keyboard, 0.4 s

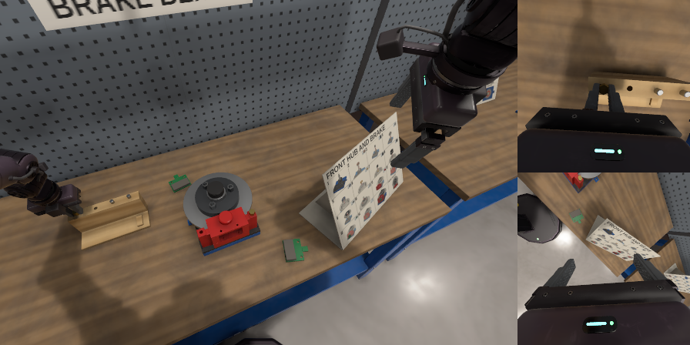R 235 266 311, 0 96 29, 19 -28 94, 110. L -586 677 394, -7 98 16, 92 0 39, 16. Base. Head 0 50. Camera 788, 0 77 64, 100 0 0

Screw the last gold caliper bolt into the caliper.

L> r30 w1 x16
